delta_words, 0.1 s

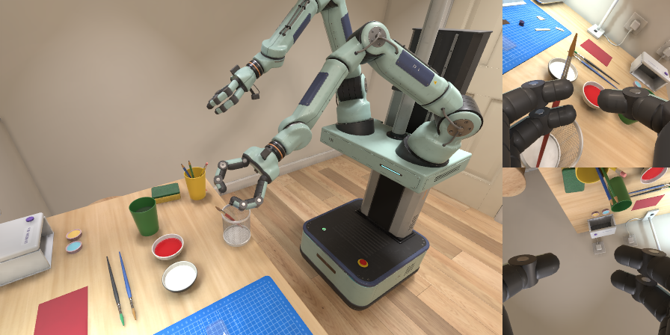R -130 277 850, -73 53 -42, 35 -24 -91, 57, tips 0 -40 166, 15 39 167, -15 39 167. L -69 423 547, -70 39 -59, -70 -54 47, 23, tips 0 23 159, 15 -22 160, -15 -22 160. Camera 582, 0 52 86, 100 0 0

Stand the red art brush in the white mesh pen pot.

R right 1 up 1 open 1t500500500i500500500m500500500 L right 26 up 25 away 21 close 1t500499500i500500500m500500500
